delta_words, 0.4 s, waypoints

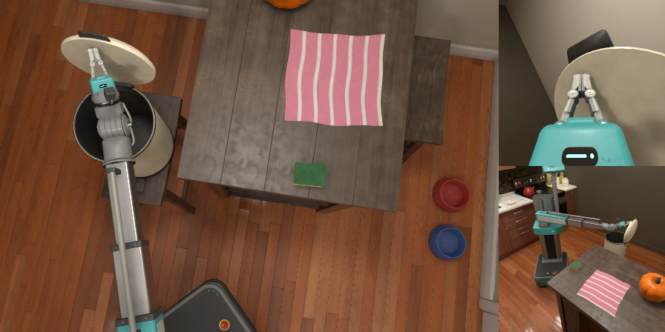R -398 949 447, -16 -47 87, 89 30 33, 0. Camera 1203, 0 99 16, 100 0 0

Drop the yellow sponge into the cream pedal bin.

R left 3 down 7 near 21 tipnear 3 open 1
